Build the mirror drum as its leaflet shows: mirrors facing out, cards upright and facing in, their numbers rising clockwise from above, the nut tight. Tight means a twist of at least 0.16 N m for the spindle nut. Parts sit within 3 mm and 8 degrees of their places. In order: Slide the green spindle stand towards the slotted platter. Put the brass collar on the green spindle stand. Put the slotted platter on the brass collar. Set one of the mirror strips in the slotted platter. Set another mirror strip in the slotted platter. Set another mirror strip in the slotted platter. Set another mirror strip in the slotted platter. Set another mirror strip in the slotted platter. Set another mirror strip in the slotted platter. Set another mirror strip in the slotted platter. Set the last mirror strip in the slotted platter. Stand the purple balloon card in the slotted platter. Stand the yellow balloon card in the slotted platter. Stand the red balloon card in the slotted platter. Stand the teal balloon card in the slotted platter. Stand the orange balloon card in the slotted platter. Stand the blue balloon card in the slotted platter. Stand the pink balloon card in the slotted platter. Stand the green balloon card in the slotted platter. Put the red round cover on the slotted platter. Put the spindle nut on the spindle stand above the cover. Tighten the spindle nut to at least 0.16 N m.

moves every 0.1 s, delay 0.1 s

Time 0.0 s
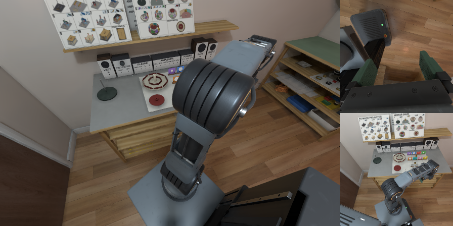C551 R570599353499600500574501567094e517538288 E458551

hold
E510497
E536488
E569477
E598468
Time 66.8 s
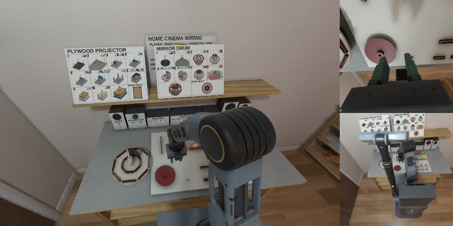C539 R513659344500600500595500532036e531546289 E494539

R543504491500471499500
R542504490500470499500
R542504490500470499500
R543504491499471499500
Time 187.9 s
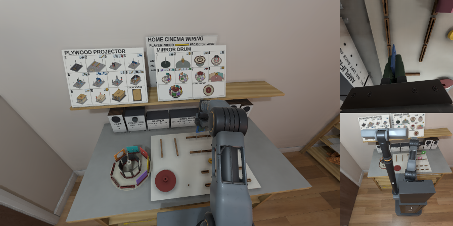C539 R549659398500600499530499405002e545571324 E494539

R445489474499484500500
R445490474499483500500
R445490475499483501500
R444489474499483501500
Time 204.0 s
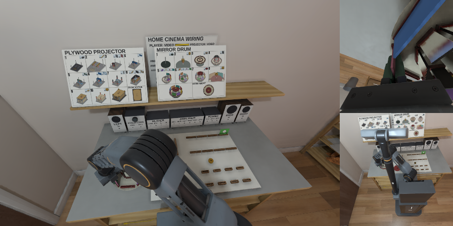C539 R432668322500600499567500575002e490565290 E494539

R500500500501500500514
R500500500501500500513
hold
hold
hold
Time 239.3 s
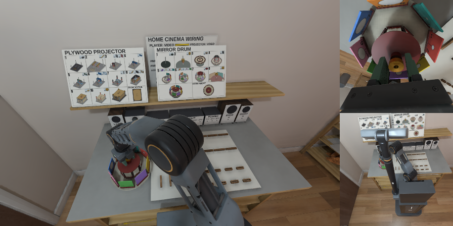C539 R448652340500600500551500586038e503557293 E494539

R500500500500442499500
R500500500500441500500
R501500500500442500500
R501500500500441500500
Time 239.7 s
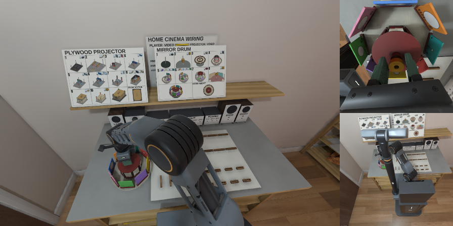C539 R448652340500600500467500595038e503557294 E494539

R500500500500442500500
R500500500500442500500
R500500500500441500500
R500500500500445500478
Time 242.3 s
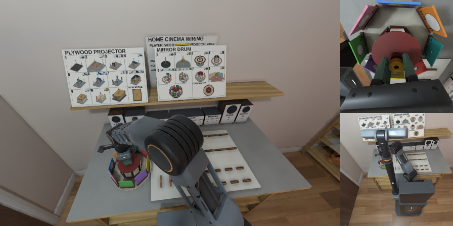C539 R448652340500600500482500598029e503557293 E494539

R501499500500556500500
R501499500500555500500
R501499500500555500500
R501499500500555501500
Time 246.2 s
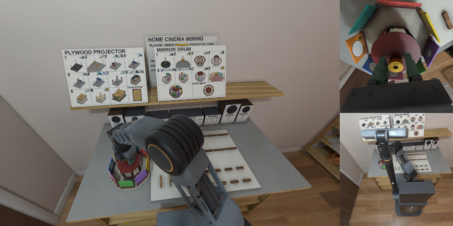C539 R448652340500600500593500464038e503557294 E494539

R500500500501445499500
R500500500500445500500
R500500500500444500500
R500500500500444500500
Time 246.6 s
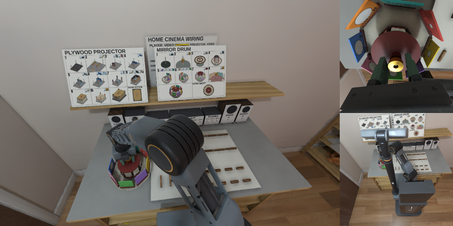C539 R448652340500600500585500552038e503557293 E494539

R500500500500445499500
R500500500500446499500
R500500500500445500500
R500500500500444500500
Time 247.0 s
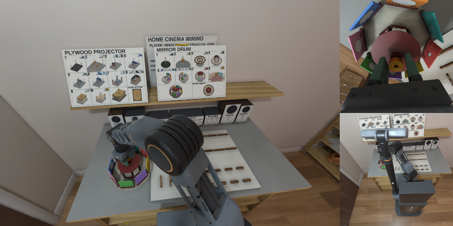C539 R448652340500600500520500598038e503557293 E494539

R500500500500445500500
R500500500500445500500
R501500500500445500500
R501500500500444499500
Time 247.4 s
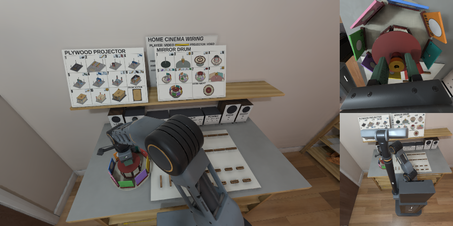C539 R448652340500600500442500581038e503557294 E494539

R500500500500445499500
R499500500500445500500
R500499500500445500500
R501499500500445500500
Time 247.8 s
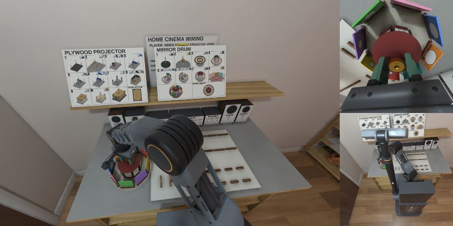C539 R448652340500600500401500513038e503557294 E494539

R500500500500444500500
R500500500500448500478
R500500500500467500500
hold
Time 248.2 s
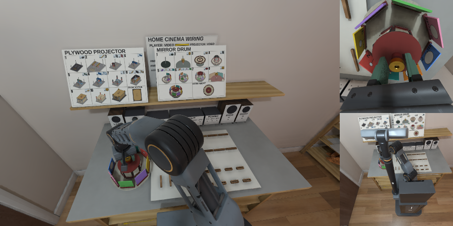C539 R448652340500600500416500446038e503557294 E494539

hold
hold
hold
hold
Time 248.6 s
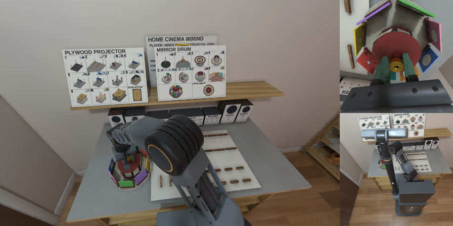C539 R448652340500600500416500445029e503557294 E494539

hold
R501500501500522500500
R501500501500545500500
R501500501500554500500
R501500501500555500500
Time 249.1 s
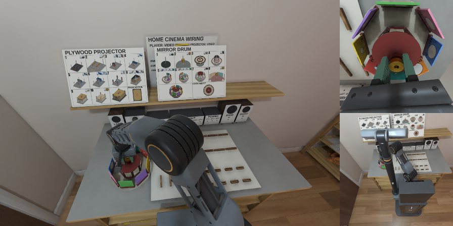C539 R448652340500600500401500484029e503557294 E494539

R501500501500556500500
R501500501500555500500
R501500501500555500500
R501500501501556500500
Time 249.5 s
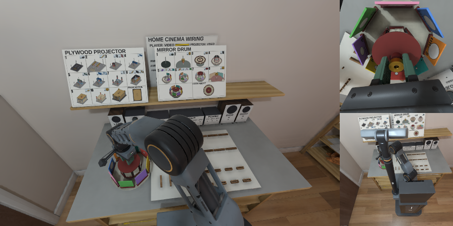C539 R448652340500600499420501560029e503557294 E494539

R502500500501556500500
R502500500500556501500
R502500500500556501500
R502500500500555500500
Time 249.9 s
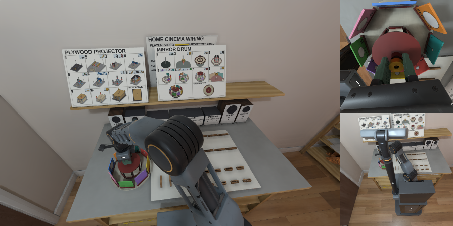C539 R448652340500600500500500600029e503557294 E494539

R502500500500555500500
R502500500500555500500
R502500500500556500500
R502500500500556500500
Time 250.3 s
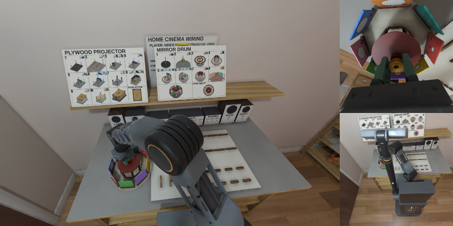C539 R448652340500600500565500576029e503557294 E494539

R502500500500555500500
R502500500500555500500
R502500499500556500500
R501500499500556500500
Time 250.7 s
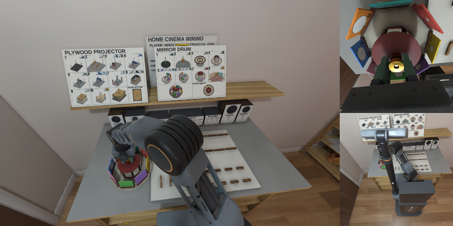C539 R448652340500600500600500494029e503557294 E494539

R501500499500555501500
R501500499500555501500
R501500500500555501500
R501500500500556501500
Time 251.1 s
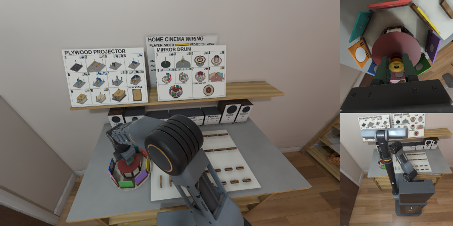C539 R448652340500600500565500424029e503557294 E494539

R501500500500556501500
R501500500500555500500
R501500500500554500500
R501500500501551500500
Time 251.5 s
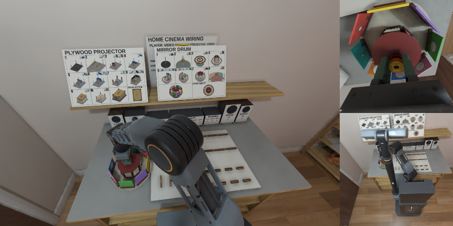C539 R448652340500600499499499400029e503557294 E494539

R500500500500533500500
hold
hold
hold
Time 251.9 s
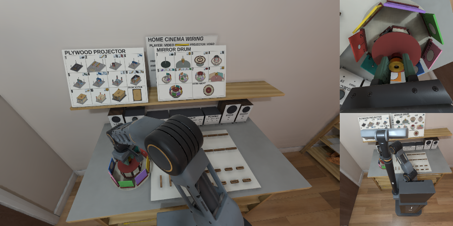C539 R448652340500600499461500408029e503557294 E494539

hold
hold
R500501500
hold
hold
R500501500500500500515
R500501501500500500509
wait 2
R500501500
hold
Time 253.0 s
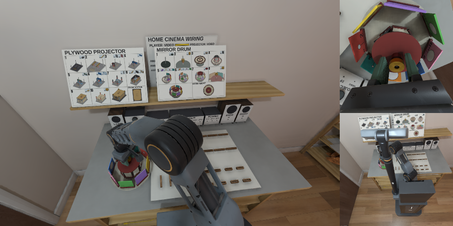C539 R448653340500600499461500408038e503557294 E494539

R500500500501487500500
R500500500500464500500
R500500500500448500500
R500500500500442500500
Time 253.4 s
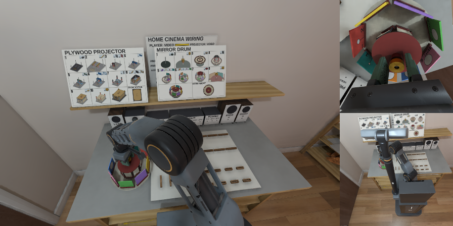C539 R448653340500600500485500401038e503557294 E494539

R501499500500441500500
R500499500500442500500
R500500500500442499500
R500500500500441499500
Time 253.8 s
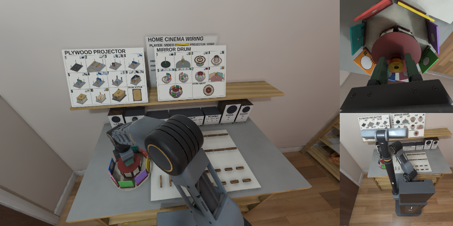C539 R448653340500600500573500431038e503557294 E494539

R500500500500441500500
R500500500500441500500
R500500500500441500500
R500500500500442500500
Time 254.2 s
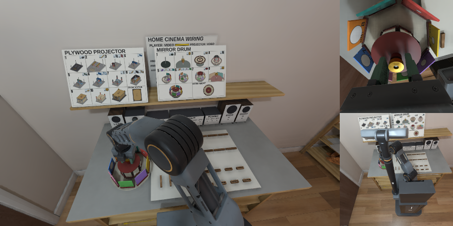C539 R448653340500600500600500501038e503557294 E494539

R501500500500441500500
R501500500500441499500
R500500500500442499500
R500500500500442500500
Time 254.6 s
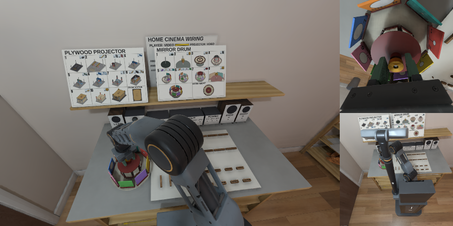C539 R448653340500600500554500584038e503557294 E494539

R500500500500442500500
R500500500500442500500
R500500500500441500500
R500500500500441500500
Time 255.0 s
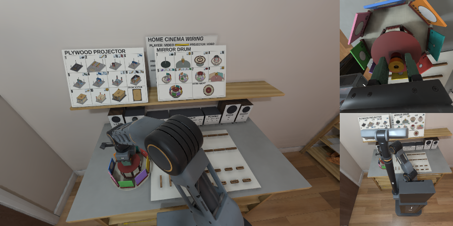C539 R448653340500600500482500598038e503557294 E494539

R500500500501441500500
R500500500501441500500
R500499500500441499500
R500499500500442499500
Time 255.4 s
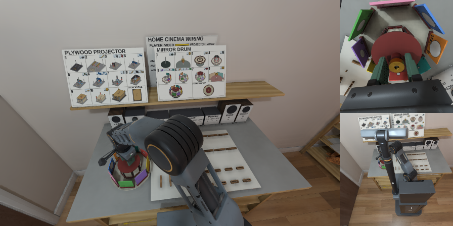C539 R448653340500600500413500548038e503557294 E494539

R500500500500455500478
R501500500500477500500
hold
R500500500
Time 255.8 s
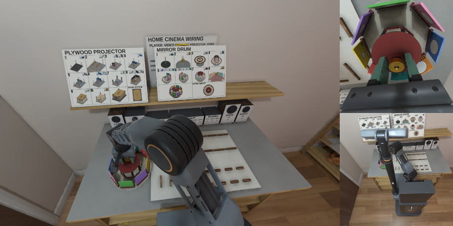C539 R448653340500600500401500487038e503557294 E494539

hold
hold
hold
hold
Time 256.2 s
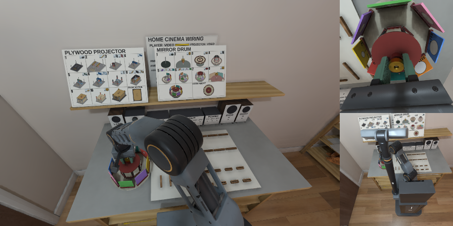C539 R448653340500600500401500487029e503557294 E494539

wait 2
R501500500500523500500
R501500500500546500500
R501500500500555500500
R501500500500556501500
